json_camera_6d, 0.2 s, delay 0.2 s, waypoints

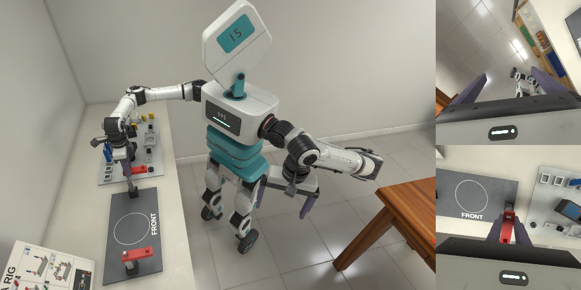R -402 117 1040, -4 74 67, -24 -66 71, 29. L 200 205 742, -4 74 67, -97 -20 16, 128. Base. Camera 989, 4 -74 -67
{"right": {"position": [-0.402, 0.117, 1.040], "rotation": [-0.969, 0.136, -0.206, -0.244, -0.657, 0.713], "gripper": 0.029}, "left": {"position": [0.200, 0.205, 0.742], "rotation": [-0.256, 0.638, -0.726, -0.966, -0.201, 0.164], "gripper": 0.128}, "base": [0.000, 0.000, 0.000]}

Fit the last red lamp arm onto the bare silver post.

{"right": {"position": [-0.403, 0.127, 1.049], "rotation": [-0.969, 0.135, -0.207, -0.244, -0.657, 0.714], "gripper": 0.001}, "left": {"position": [0.200, 0.205, 0.742], "rotation": [-0.256, 0.638, -0.726, -0.966, -0.201, 0.164], "gripper": 0.128}, "base": [0.000, 0.000, 0.000]}
